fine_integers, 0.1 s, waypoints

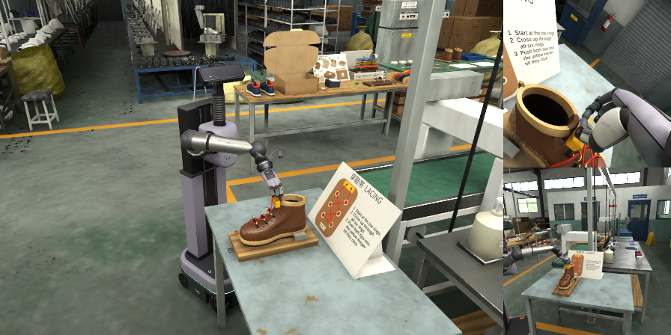R 629 -224 219, 12 20 -97, 88 -48 0, 0, tips 15 32 91, 16 44 92, 6 36 57, -8 35 50. Base. Camera 1419 -1216 968, -62 65 -44, 73 68 -1
62935,-22432,21863,-25899,-15305,-3139,0,1507,3244,9084,1627,4368,9162,560,3647,5654,-814,3462,5003,0,0,0

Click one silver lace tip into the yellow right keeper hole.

62999,-22436,21145,-26337,-15554,-1937,4,1581,3602,8883,1638,4110,8945,555,3649,5735,-813,3467,5085,3,2,-2
